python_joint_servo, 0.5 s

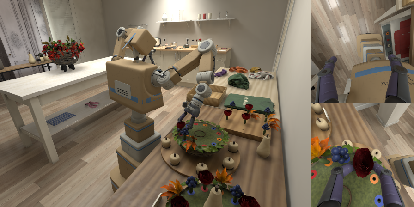R joints 137 29 86 135 11 24 10, -117 -515 137, -60 14 -79, 22 97 0, 3, tips 0 -10 146, 0 10 146. L joints 153 17 -93 110 -81 60 -84, 251 130 315, 0 0 -100, 0 -100 0, 126, tips 0 75 146, 0 -74 147. Torso joints 434. Base. Camera -739 -990 648, 62 66 -42, 72 -70 -4
right.servo_j([2.387, 0.502, 1.500, 2.360, 0.190, 0.423, 0.171])
right.gripper.move(0.003)
right.move_thumb(0.000, -0.010, 0.146)
right.move_index(0.000, 0.010, 0.146)
left.servo_j([2.673, 0.295, -1.630, 1.921, -1.418, 1.039, -1.460])
left.gripper.move(0.126)
left.move_thumb(0.000, 0.075, 0.146)
left.move_index(0.000, -0.074, 0.147)
torso.move(0.434)
base.move(0.000, 0.000, 0.000)

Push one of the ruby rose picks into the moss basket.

right.gripper.move(0.020)
right.move_thumb(0.000, -0.019, 0.146)
right.move_index(0.000, 0.019, 0.146)
